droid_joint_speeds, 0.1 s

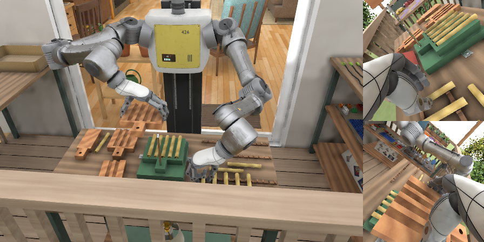R joints 78 52 -55 101 109 -68 -25, 632 -66 1037, 0 4 -100, 2 100 4, 104, tips 7 -22 126, 26 127 125, 7 127 125, -11 128 122. L joints 61 28 -29 63 83 -89 -58, 750 145 870, 0 0 -100, 2 100 0, 23, tips 15 -31 134, 26 -70 135, 7 -71 135, -11 -44 71. Torso joints 666. Base. Camera 1417 153 1574, -81 -9 -57, -9 100 -3

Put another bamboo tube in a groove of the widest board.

[0.33, -0.11, -0.17, 0.10, 0.02, 0.13, 0.36, 0.00, 0.000, 0.000, 0.000, 0.000, 0.000, 0.000, 0.000, 0.000, 0.000, 0.000, 0.000, 0.000, 0.08, 0.04, 0.07, 0.08, 0.03, -0.12, 0.12, 0.78, 0.000, 0.000, 0.000, 0.000, 0.000, 0.000, 0.000, 0.000, 0.000, 0.000, 0.000, 0.000, -0.093, 0.000, 0.000, 0.00]
